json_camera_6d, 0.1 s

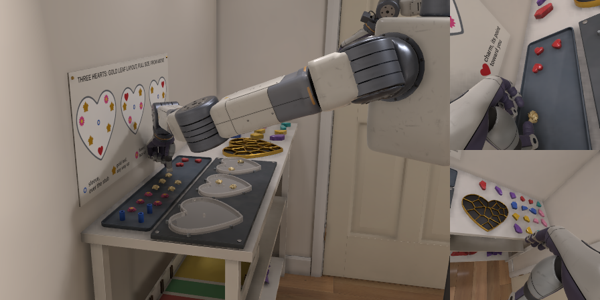R 417 -266 1521, -1 96 28, -70 -20 68, 96, tips 15 -12 123, 21 106 124, 4 106 125, -13 107 122, -28 104 102. L -176 62 1395, 0 96 28, 29 27 -92, 15, tips 18 -26 107, 17 -68 108, 6 -43 74, -9 -40 66, -22 -39 59. Base. Camera 456, 0 -96 -27
{"right": {"position": [0.417, -0.266, 1.521], "rotation": [-0.710, 0.191, -0.678, -0.704, -0.199, 0.681], "gripper": 0.096, "thumb": [0.015, -0.012, 0.123], "index": [0.021, 0.106, 0.124], "middle": [0.004, 0.106, 0.125], "ring": [-0.013, 0.107, 0.122], "little": [-0.028, 0.104, 0.102]}, "left": {"position": [-0.176, 0.062, 1.395], "rotation": [0.957, -0.077, 0.281, 0.291, 0.268, -0.918], "gripper": 0.015, "thumb": [0.018, -0.026, 0.107], "index": [0.017, -0.068, 0.108], "middle": [0.006, -0.043, 0.074], "ring": [-0.009, -0.040, 0.066], "little": [-0.022, -0.039, 0.059]}, "base": [0.000, 0.000, 0.000]}

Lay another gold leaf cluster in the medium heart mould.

{"right": {"position": [0.416, -0.266, 1.521], "rotation": [-0.710, 0.191, -0.678, -0.704, -0.199, 0.682], "gripper": 0.096, "thumb": [0.015, -0.012, 0.123], "index": [0.021, 0.106, 0.124], "middle": [0.004, 0.106, 0.125], "ring": [-0.013, 0.107, 0.122], "little": [-0.028, 0.104, 0.102]}, "left": {"position": [-0.174, 0.077, 1.400], "rotation": [0.957, -0.074, 0.281, 0.291, 0.260, -0.921], "gripper": 0.014, "thumb": [0.018, -0.026, 0.107], "index": [0.017, -0.068, 0.108], "middle": [0.006, -0.043, 0.074], "ring": [-0.009, -0.040, 0.066], "little": [-0.021, -0.039, 0.059]}, "base": [0.000, 0.000, 0.000]}
